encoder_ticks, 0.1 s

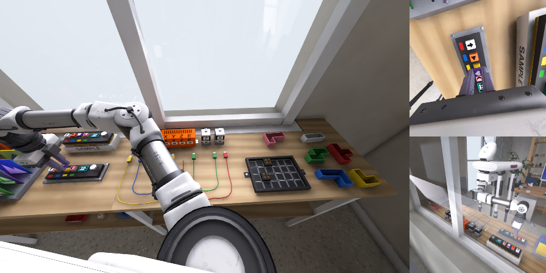R joints -37 99 -92 69 -81 91 4, 432 599 57, -1 0 -100, 98 21 -1, 17. Torso joints 585. Base. Camera 248 12 525, 66 10 -74, 16 -99 0
1623,3170,1001,2832,1131,3083,2096,17,585,0,0,2048

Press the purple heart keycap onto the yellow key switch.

1621,3168,999,2830,1130,3081,2097,0,585,0,0,2048
